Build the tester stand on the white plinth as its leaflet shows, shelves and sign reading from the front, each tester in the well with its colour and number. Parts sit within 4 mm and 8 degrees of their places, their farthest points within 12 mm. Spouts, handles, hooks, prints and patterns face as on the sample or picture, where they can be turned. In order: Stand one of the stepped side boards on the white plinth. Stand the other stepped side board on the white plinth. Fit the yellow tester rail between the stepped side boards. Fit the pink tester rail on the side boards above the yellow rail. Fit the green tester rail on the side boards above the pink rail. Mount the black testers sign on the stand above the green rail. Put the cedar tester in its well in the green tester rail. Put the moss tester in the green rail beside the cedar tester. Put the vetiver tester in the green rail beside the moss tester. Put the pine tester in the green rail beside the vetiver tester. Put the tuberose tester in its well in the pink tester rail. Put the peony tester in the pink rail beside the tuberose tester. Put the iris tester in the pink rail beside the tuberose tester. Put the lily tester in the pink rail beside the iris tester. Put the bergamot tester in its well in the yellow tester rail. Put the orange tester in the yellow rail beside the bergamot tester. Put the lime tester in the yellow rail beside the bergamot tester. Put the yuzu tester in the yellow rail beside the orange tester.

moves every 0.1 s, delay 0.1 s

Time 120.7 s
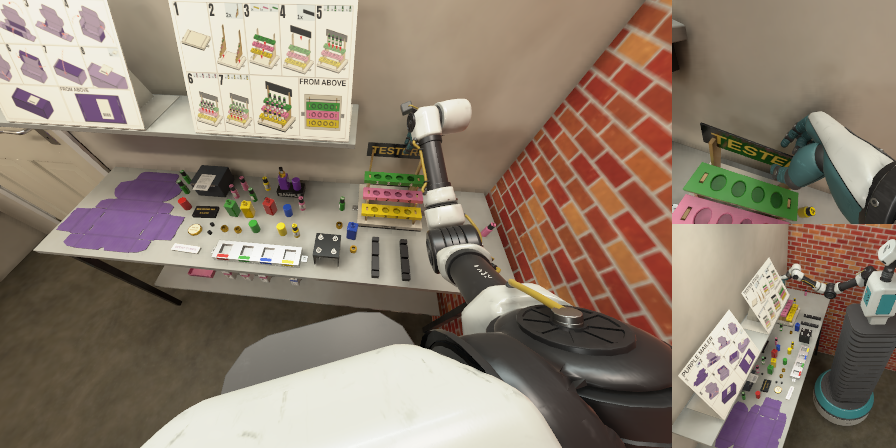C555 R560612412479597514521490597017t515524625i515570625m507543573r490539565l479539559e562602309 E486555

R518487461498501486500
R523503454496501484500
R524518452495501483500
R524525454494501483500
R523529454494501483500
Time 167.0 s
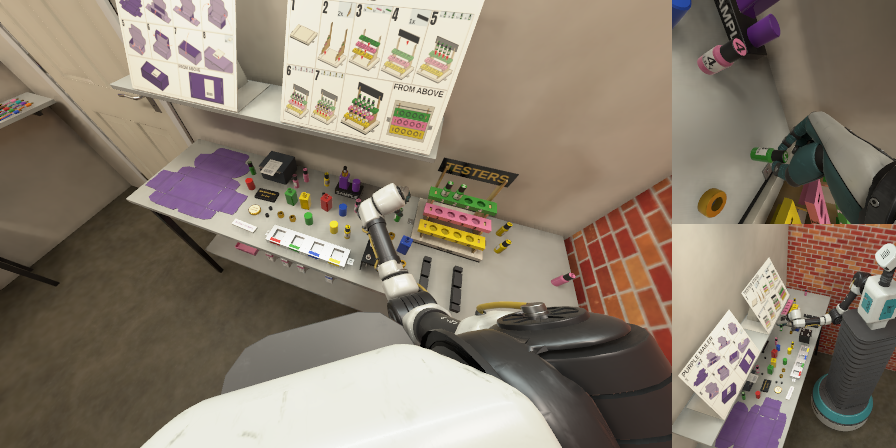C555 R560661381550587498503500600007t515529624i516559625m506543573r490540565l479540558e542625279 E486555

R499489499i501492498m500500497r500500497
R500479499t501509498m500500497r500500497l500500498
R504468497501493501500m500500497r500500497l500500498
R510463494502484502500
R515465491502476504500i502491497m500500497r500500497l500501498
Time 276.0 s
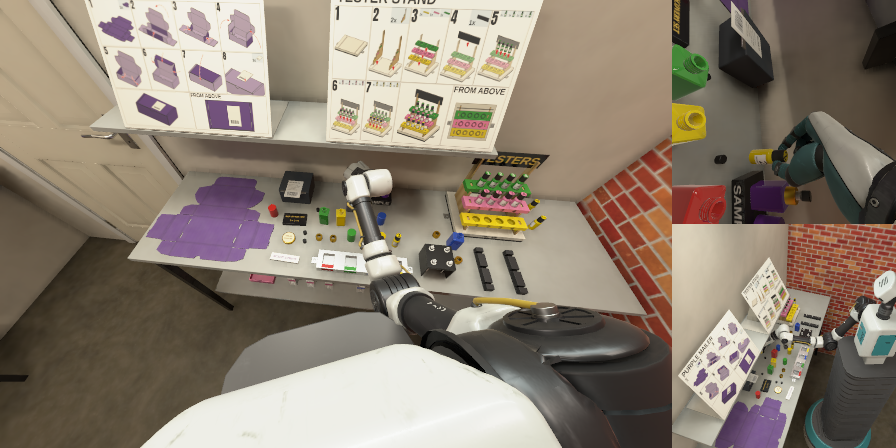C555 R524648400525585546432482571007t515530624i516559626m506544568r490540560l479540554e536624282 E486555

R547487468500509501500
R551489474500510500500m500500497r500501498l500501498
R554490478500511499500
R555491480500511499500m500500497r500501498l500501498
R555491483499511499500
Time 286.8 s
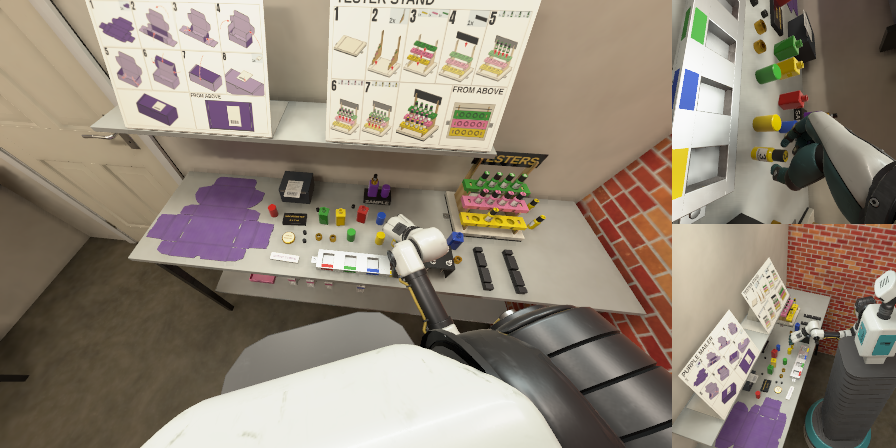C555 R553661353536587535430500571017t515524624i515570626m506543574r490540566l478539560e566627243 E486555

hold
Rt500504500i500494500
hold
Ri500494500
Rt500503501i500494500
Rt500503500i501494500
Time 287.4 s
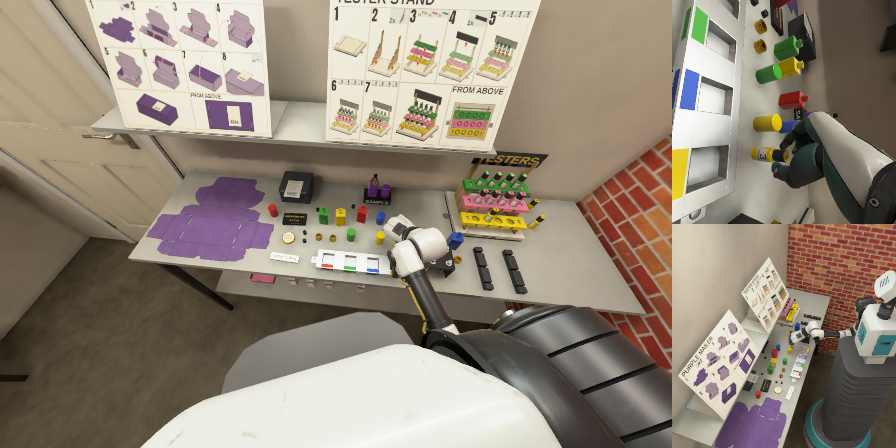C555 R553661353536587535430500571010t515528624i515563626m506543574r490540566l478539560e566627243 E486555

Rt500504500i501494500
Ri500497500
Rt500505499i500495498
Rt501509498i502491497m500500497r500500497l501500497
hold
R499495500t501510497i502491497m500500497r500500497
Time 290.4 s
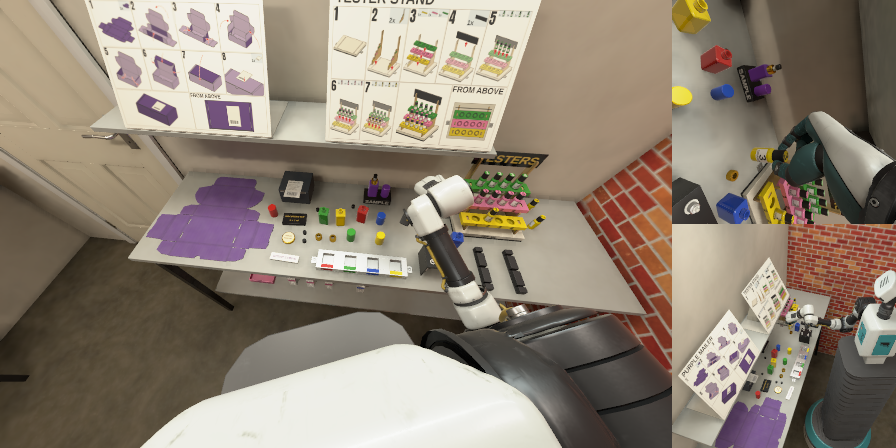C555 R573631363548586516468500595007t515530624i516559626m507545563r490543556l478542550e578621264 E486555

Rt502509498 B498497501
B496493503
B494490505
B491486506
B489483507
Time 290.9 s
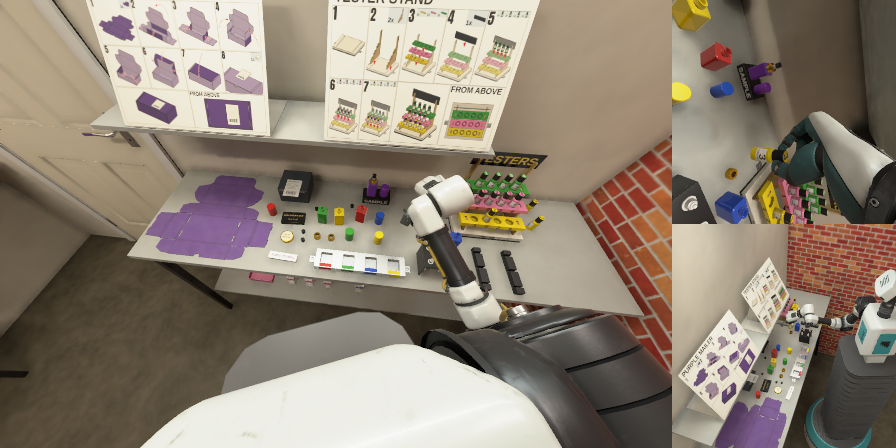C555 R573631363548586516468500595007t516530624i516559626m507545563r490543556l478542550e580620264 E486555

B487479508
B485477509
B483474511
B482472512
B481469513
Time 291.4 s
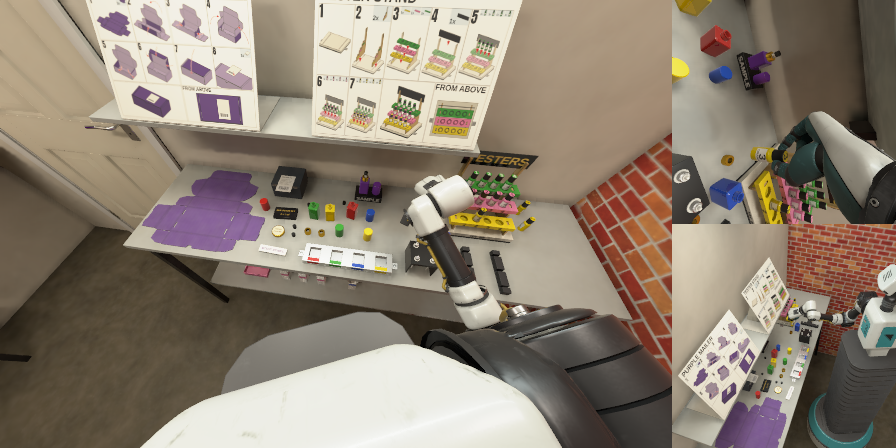C555 R573631363548586516468500595007t516530624i516559626m507545563r490543556l478542550e578620264 E486555

B479467513
B478465514
B477463515
B477463515
B476462516
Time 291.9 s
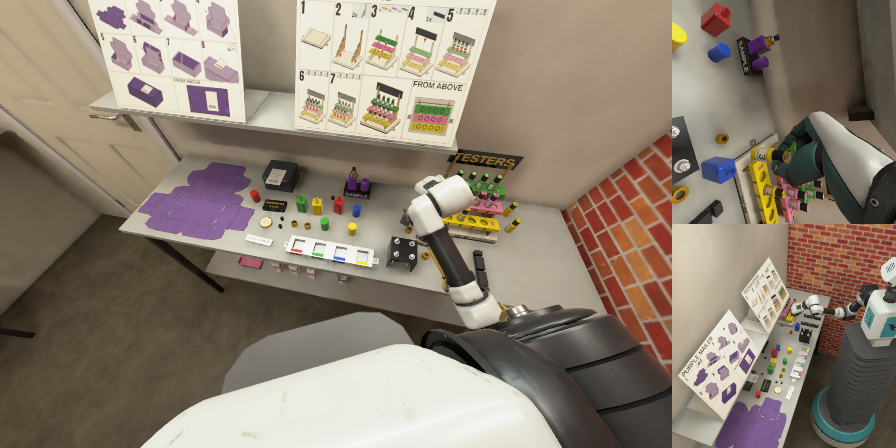C555 R573631363548586516468500595007t516530624i516559626m507545563r490543556l478542550e577621264 E486555

R498498500 B475461516
B475461516
B475461516
B476462516
B477463515
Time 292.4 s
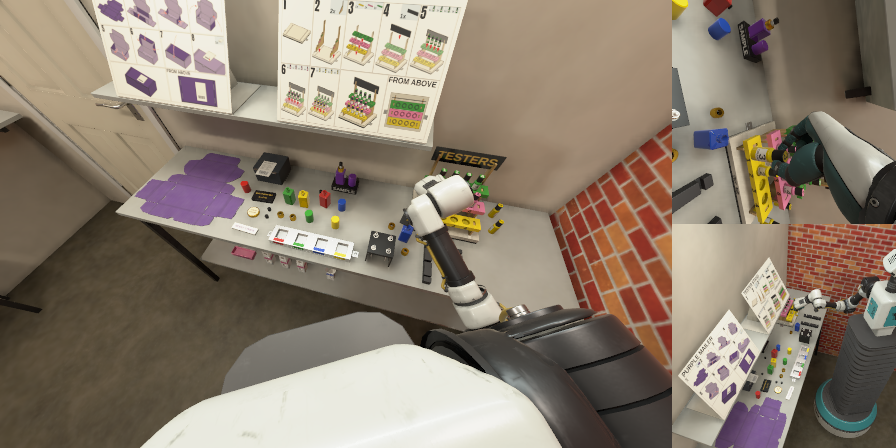C555 R573631363548586516468500595007t516530624i516559626m507545563r490543556l478542550e576621265 E486555

B477464515
B478465514
B479466514
B481469513
B482472512
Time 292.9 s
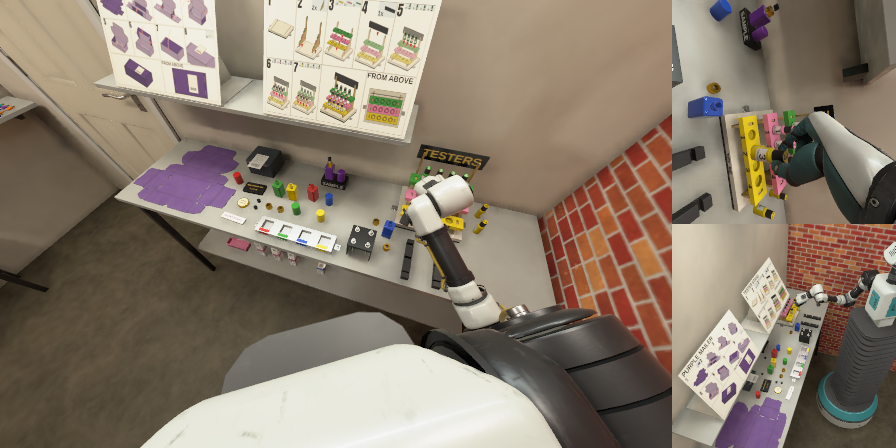C555 R572631363548586516468500595007t516530624i516559626m507545563r490543556l478542550e576621265 E486555

B483474511
B485476510
B487480508
B489483506
B491486506
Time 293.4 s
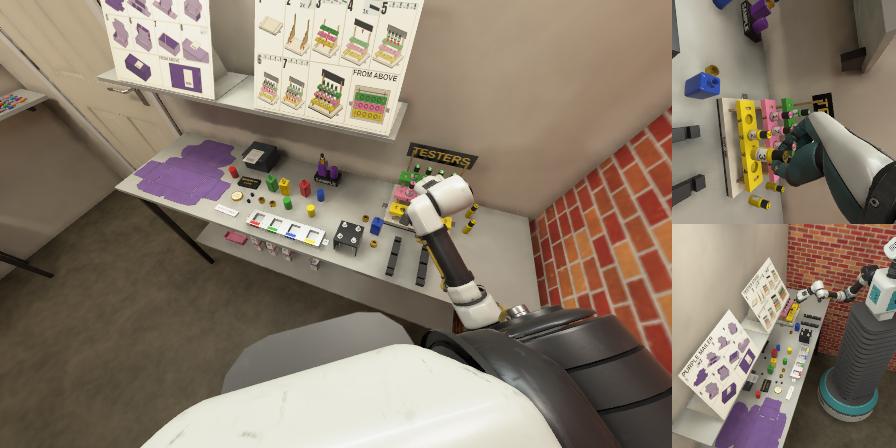C555 R572631363548586516468500595007t516530624i516559626m507545563r490543556l478542550e577621264 E486555

B494490505
B496493503
hold
hold
hold
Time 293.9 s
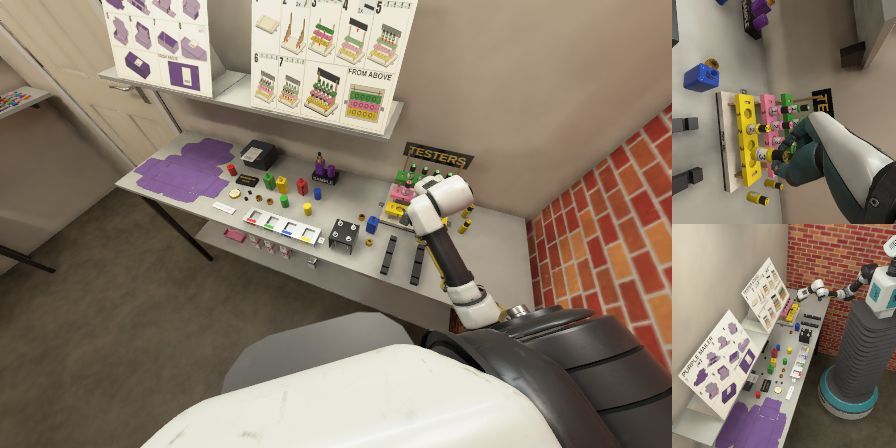C555 R572631363548586516468500595007t516530624i516559626m507545563r490543556l478542550e577621264 E486555

hold
hold
hold
R503502506
R506507513
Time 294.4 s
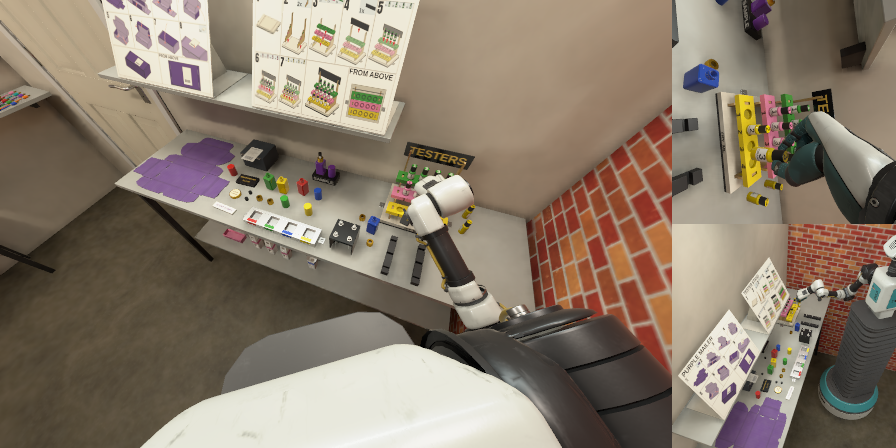C555 R573631364548586516468500595007t516530624i516559626m507545563r490543556l478542550e579621265 E486555

R509513520
R511517523
R509520520
R505520514
R501516506
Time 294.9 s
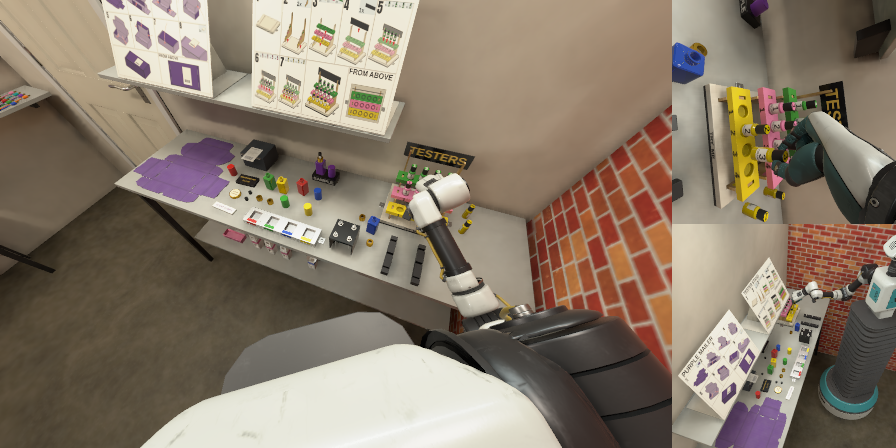C555 R578640373548587516468500595007t516530624i516559626m507545563r490543556l478542550e577620268 E486555

R499510501
R499504499
R499501499
hold
hold
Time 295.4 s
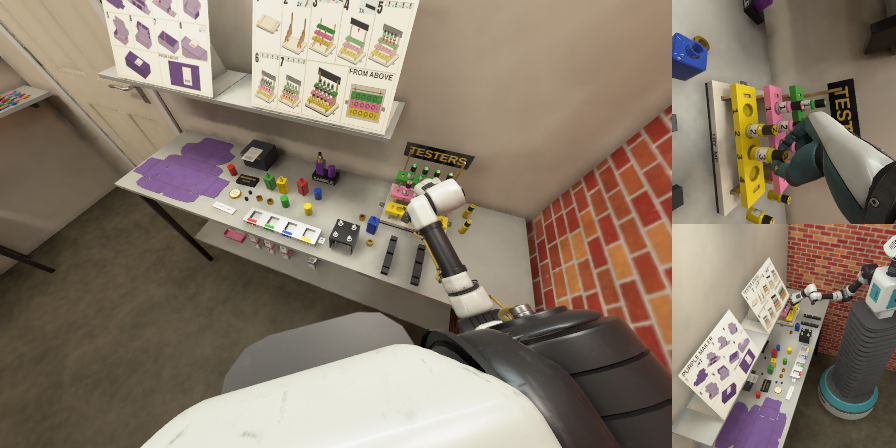C555 R578643374548586516468500595007t516530624i516559626m507545563r490543556l478542550e576621268 E486555

hold
R498503500501501499500
R498507501501502499500
R498510500
R499508500
R499505499
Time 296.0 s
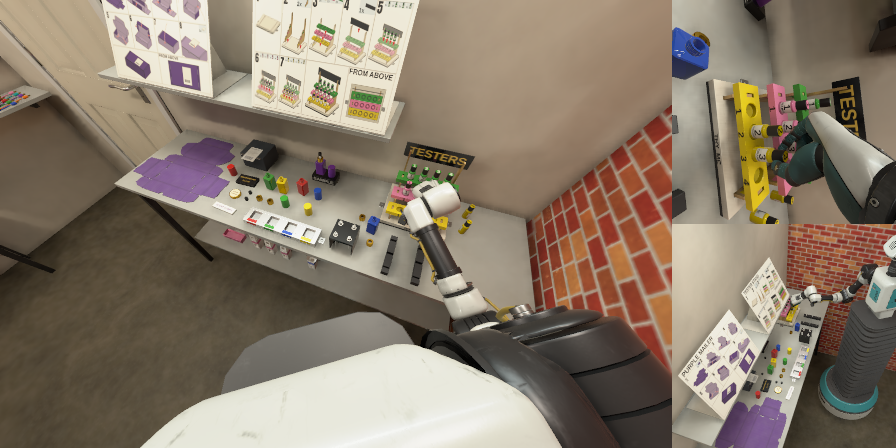C555 R578647374549586516470500595007t516530624i516559626m507545563r490543556l478542550e573622267 E486555

hold
hold
hold
hold
Rt500505499i500495499
Rt501500500i500499500
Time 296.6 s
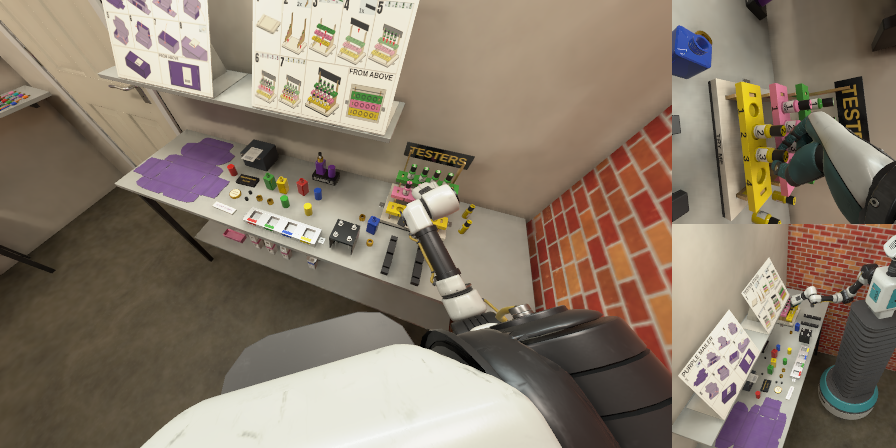C555 R578648374549586516470499595007t516530624i516559626m507545563r490543556l478542550e573622267 E486555

Rt500498500i500502500
Rt500496500i500504500
Rt500493500i500510500m500500502r500499502l500499501
R499499500m500497504r500498506l500499503
Rt500498500i500505500m500499507r500499505l501498506
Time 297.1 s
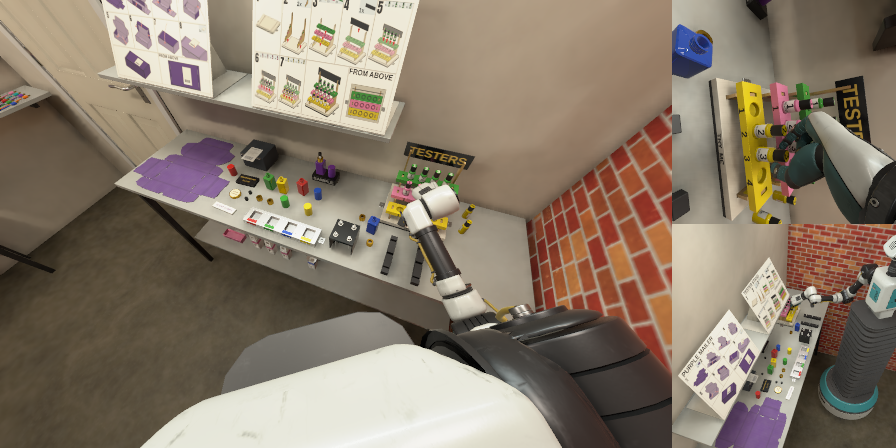C555 R578648374549586516470500595016t515525625i516567626m507544564r490542557l478541551e573623267 E486555

Rm500500506r500499503l501499504
R499493500m500500506r500499505
R498485500i499500500m500500502r500499505l500500502
R506478496500503500500m500500502
R519477487500508503500m500500502
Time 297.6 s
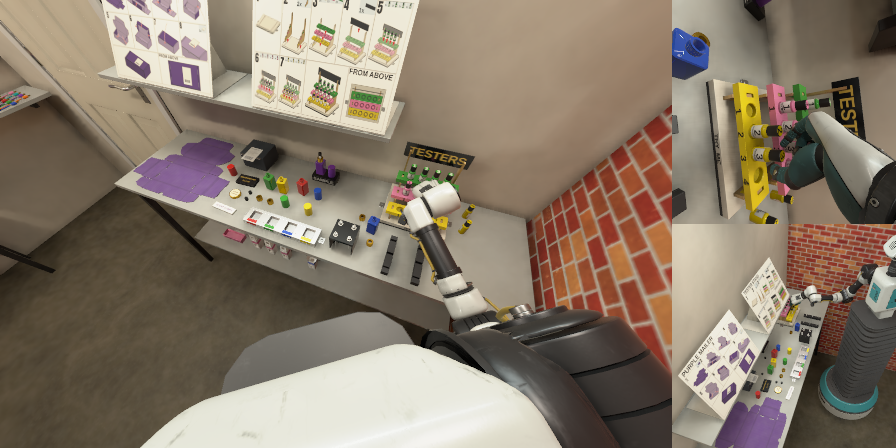C555 R579644373549586515471499596017t516524624i515570626m507543572r490540565l478539557e575622268 E486555

R533483481500513505500l500500502
R543491479499516507500m500501502
R549501483499518508500
R551508491499519509500l501500501
R550513498499519510500
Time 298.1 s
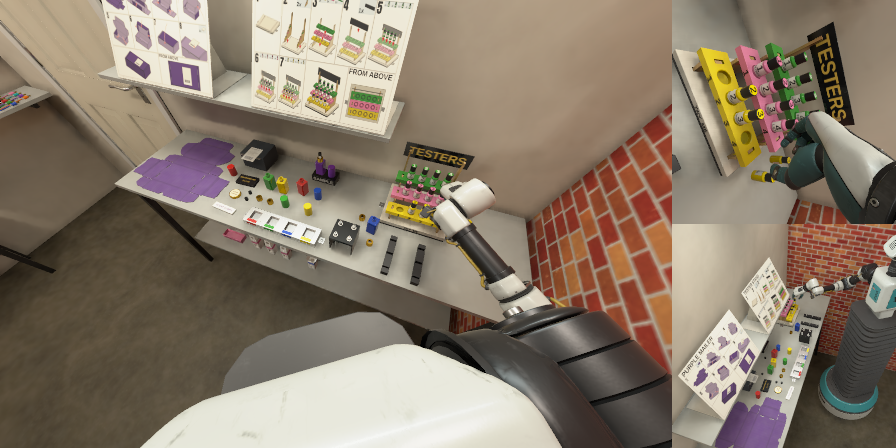C555 R597641365542591504494498600018t516524624i515570626m507544574r490540566l478539559e597608263 E486555

R546515503499518511500
R540517505500515510500
R532517505501511508500
R520516503501507505500
R508512501
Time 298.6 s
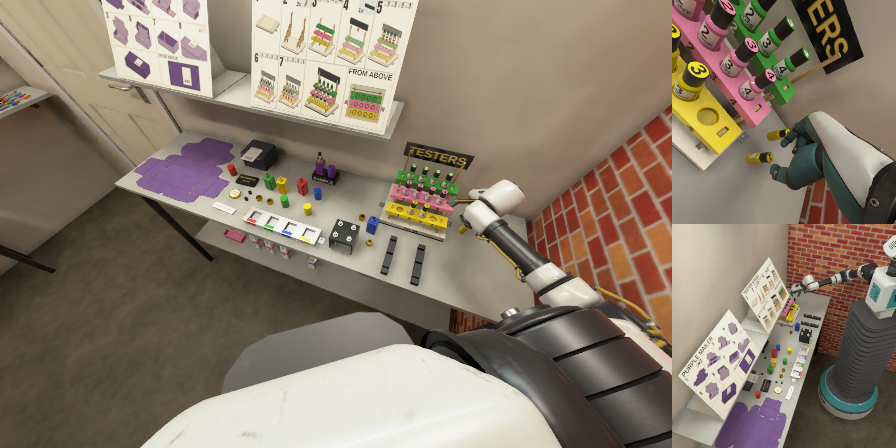C555 R616650366526596494520500598018t516524624i515570626m507544574r490540566l479539559e607596264 E486555

R500508500
hold
hold
hold
hold
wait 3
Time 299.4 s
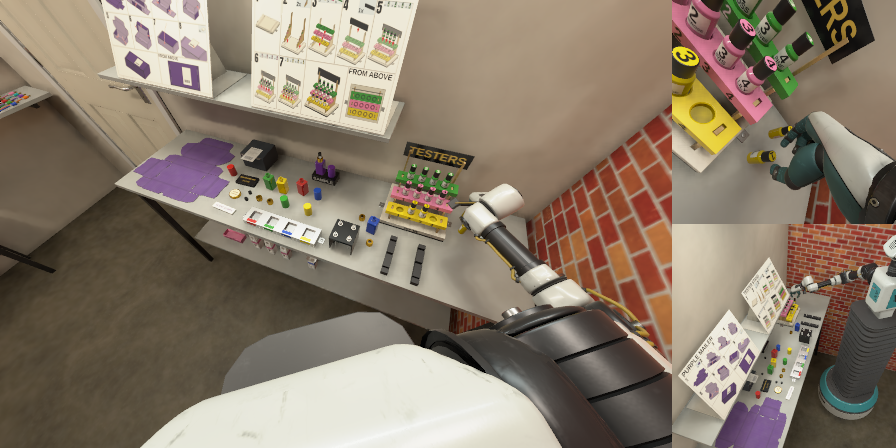C555 R618653366525597494521500598018t516524624i515570626m507544574r490540566l479539559e605599265 E486555

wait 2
R500503500
R500509500
R499513500
R498513500
R498510500501501500500
R499507500
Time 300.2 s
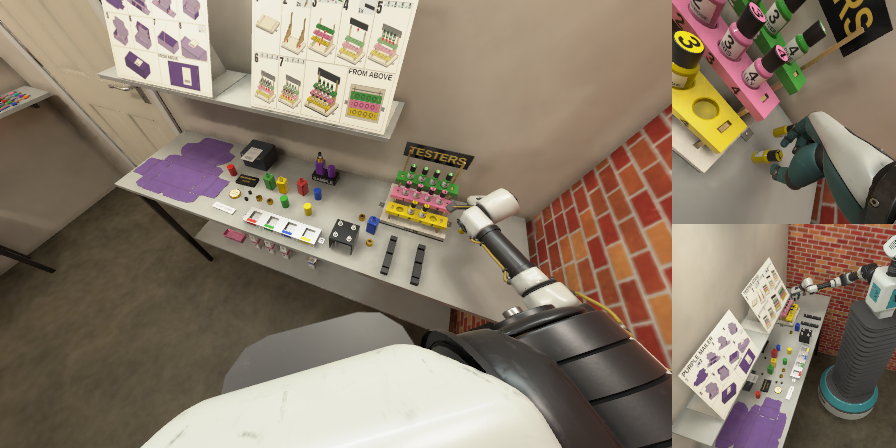C555 R618659366525597494522500598018t516524624i515570626m507544574r490540566l479539559e601603265 E486555

hold
R499500500
hold
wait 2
Rt499505500i500493500
hold
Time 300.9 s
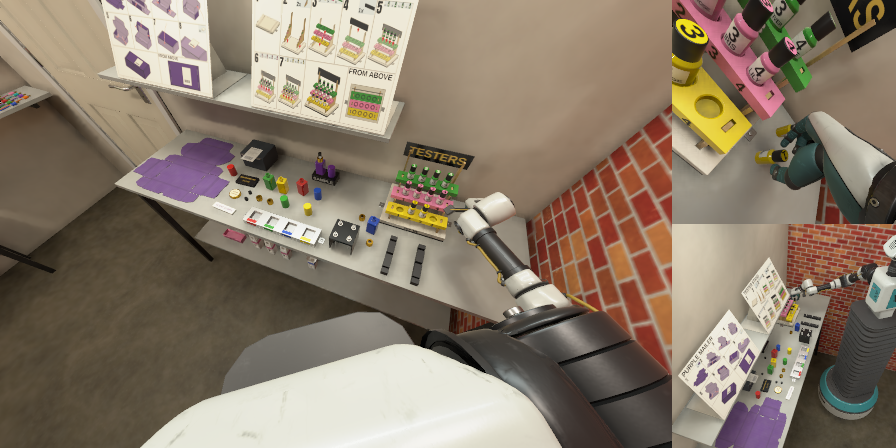C555 R618660366525597495522500597018t516524624i515570626m507544574r490540566l479539559e600604265 E486555

Rt500505500i501492500
Rt500505500i501492500
Rt500504500i501493500
Rt500500499i500497499
Rt501505498i501493497m500500499
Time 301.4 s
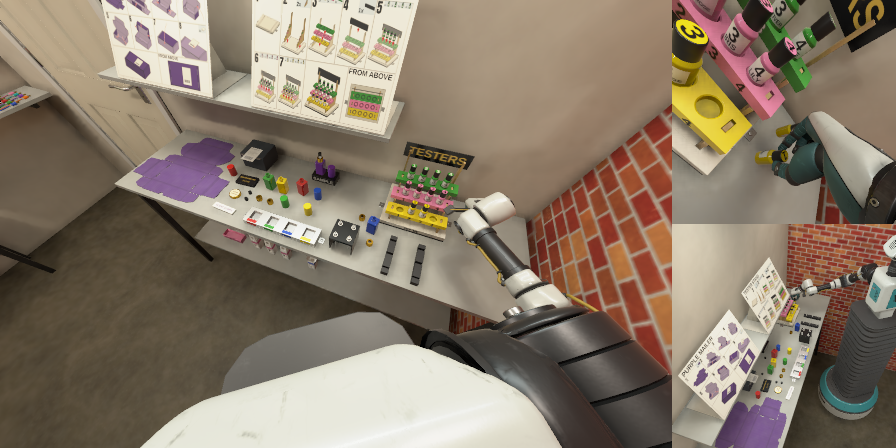C555 R618660367525597495522500597008t515529625i516560627m507544574r490540566l479539559e600604265 E486555

Rt501510497i502490496m500500497r500500497l500500497
R499493499
R499484499i501492498m500500497r500500497
R495472499499496499500t501509498m500500497r500500497l501500498
R486462498496489499500m500500497r500500497l501501498
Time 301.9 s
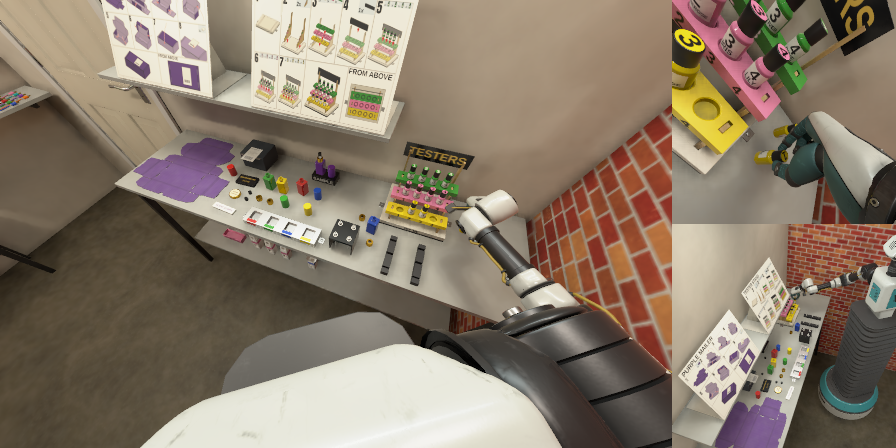C555 R617655366525597495521500598007t515530624i516559626m507544570r490540562l479540556e604600264 E486555

R474460497493480500500
R464467495491473500500m500500497r500500497l500500498
R458475495491468501500
R455480495492466501500m500500497r500501497l500500498
R455484497494466502500
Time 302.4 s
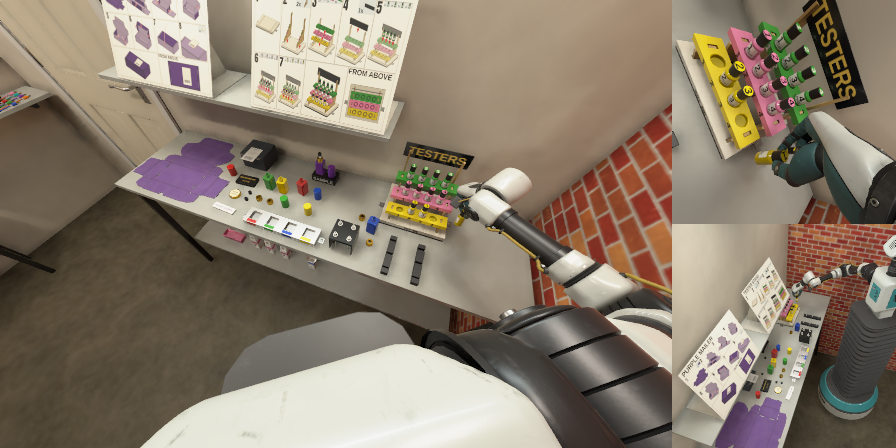C555 R601641364528596495476513596007t515530624i516559626m507544566r491540558l479540553e614584266 E486555

R455487498495466503500m500500497l500501498
R456490500496466505500r499501499
R456491501498465505500
R458492502499465506500
R460493504500466506500t500509498m500501499r500502499l500501499
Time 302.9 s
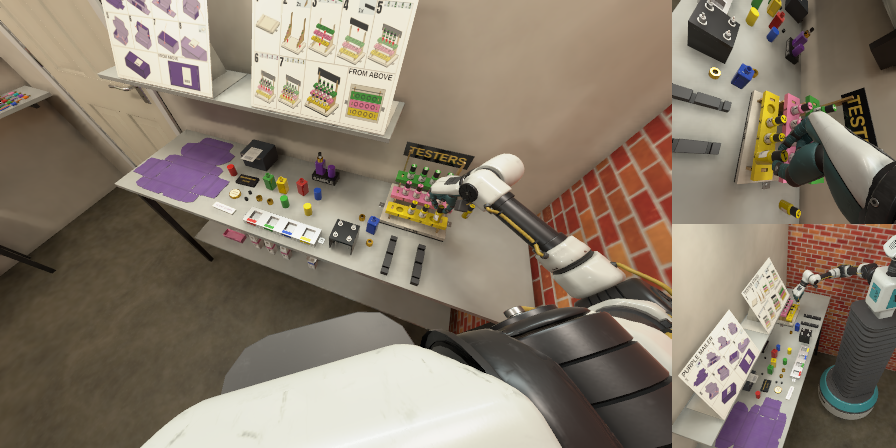C555 R581636364523597504430514570007t515530624i516559626m507544564r490541557l479541551e611587270 E486555

R463495508501466506500
R465496511502466506500
R469497514503466506500
R472498517504466505500
R479500520505467504500
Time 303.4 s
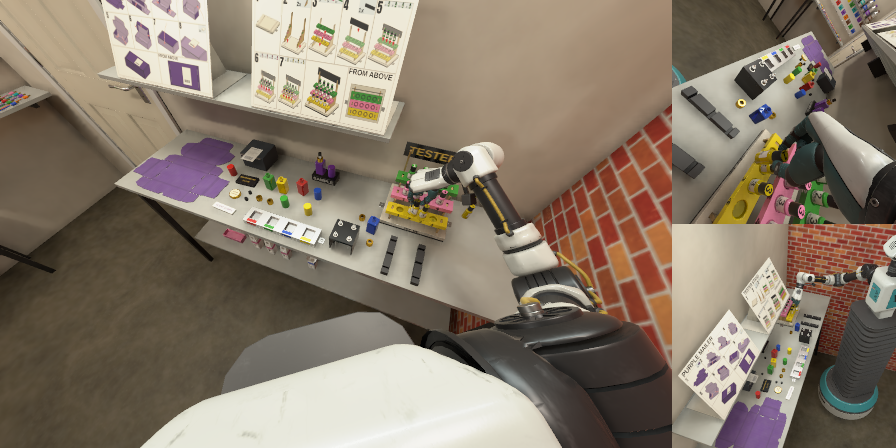C555 R563635371506598517401503514007t515530624i516559626m507545563r490543556l478542550e593602286 E486555

R487503523506468504500
R495507521505472503500
R500513517505477502500
R502515510503485500500
R502514503502493500500
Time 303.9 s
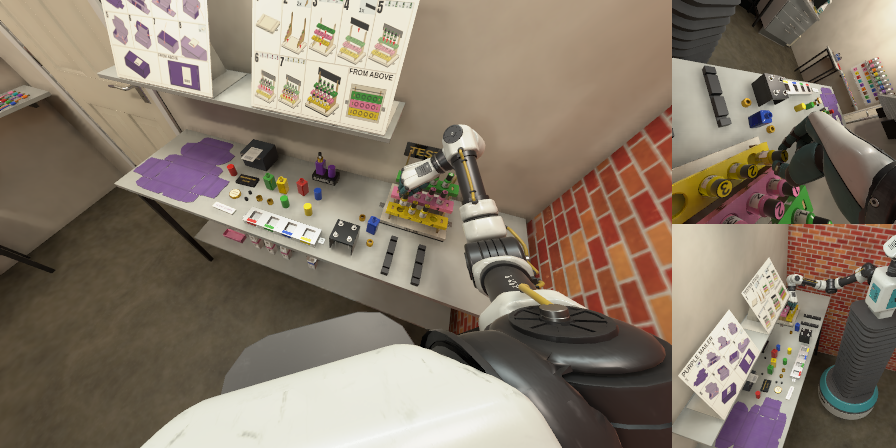C555 R559640380492597524404499470007t515530624i516559626m507545563r490543556l478542550e578601301 E486555

R501509499
hold
hold
R499498499
hold
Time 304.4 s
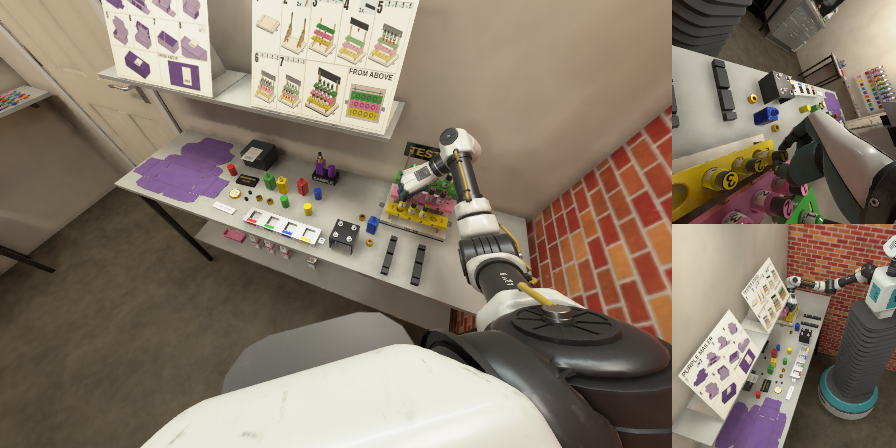C555 R560643381491597524405499469007t515530624i516559626m507545563r490543556l478542550e576602302 E486555

hold
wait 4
R500497498
hold
R499498498
hold
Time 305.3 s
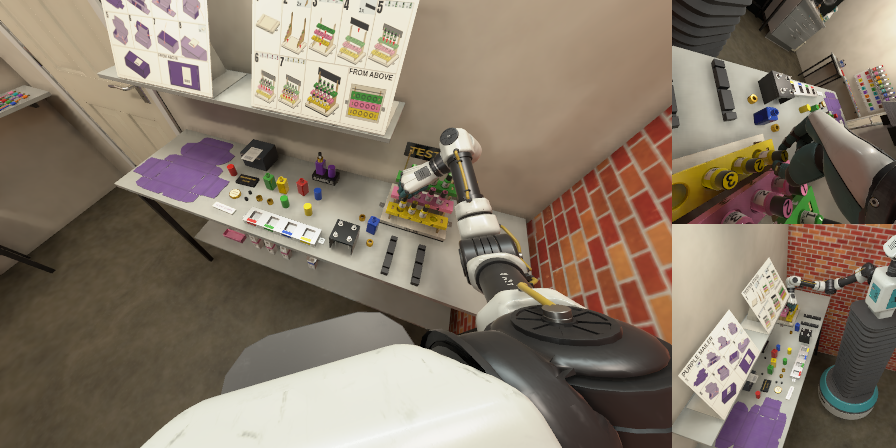C555 R560643381492597524405500469007t515530624i516559626m507545563r490543556l478542550e577602302 E486555

hold
R498502498500499500500
R497506497499498500500
R497509497
R499508498
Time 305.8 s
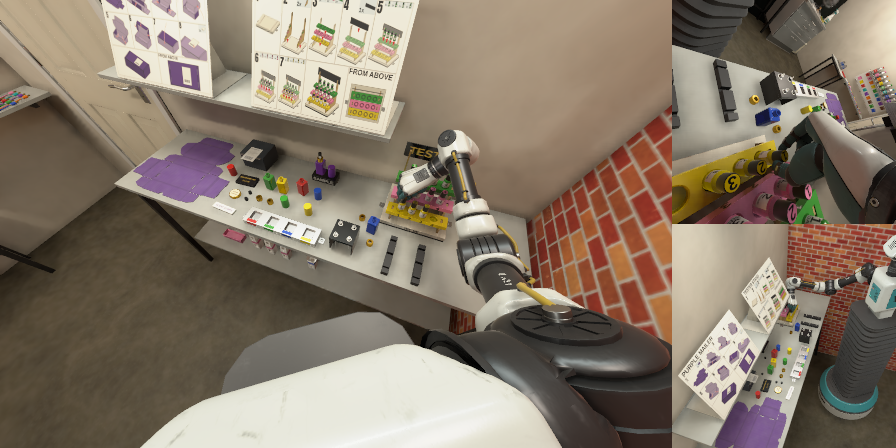C555 R559646380491597523405499467007t515530624i516559626m507545563r490543556l478542550e575602302 E486555

R500505498
hold
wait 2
R499499499
hold
Rt502508498
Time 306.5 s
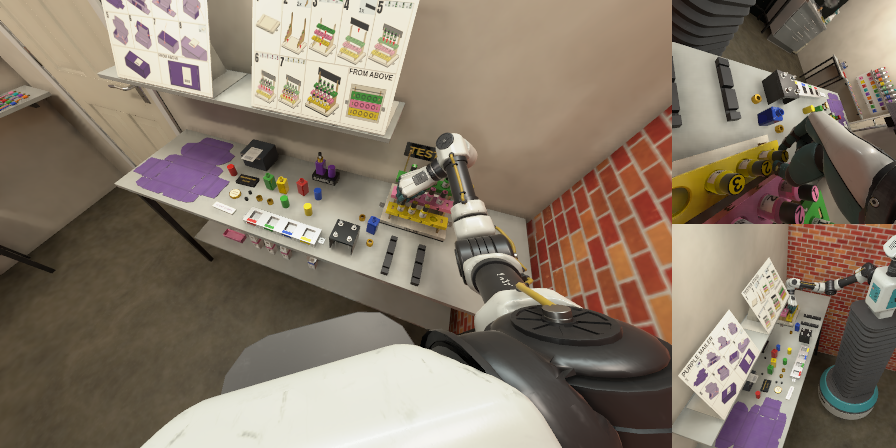C555 R559647380491597523405499467007t514530624i516559626m507545563r490543556l478542550e575602302 E486555

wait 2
Rt501504499i501495499
Rt499500500i500500501
Rt500498500i500502500
Rt500496500i500504499
Rt500492500i499511499m500500502r500499502l500499501
Ri499510499m500497504r500497503l501498505
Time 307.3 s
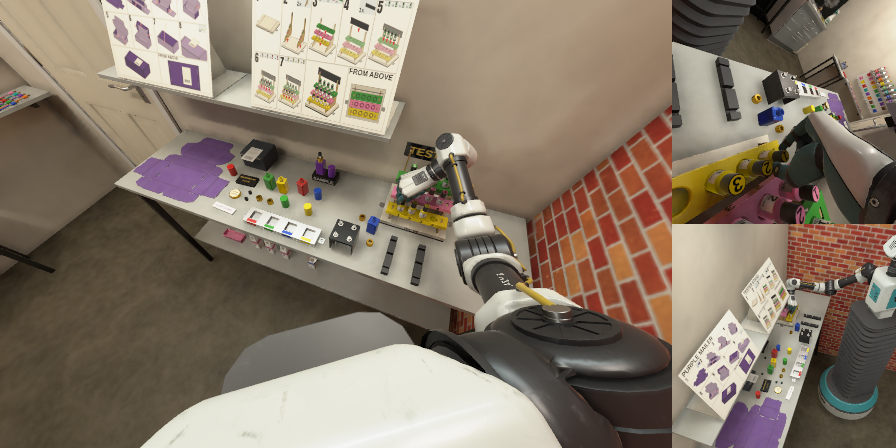C555 R559648380491597523405499467014t515526624i515564626m507545563r490543556l478542551e575603302 E486555

Rt500498500i499506500m499499505r500499505l500498504
Rm499498508r500499503l501498504
R499493499i500499500m500500506r500500502l500499504
R499483499m500500505r500501504
R507474497498505499500r500500504l500501503
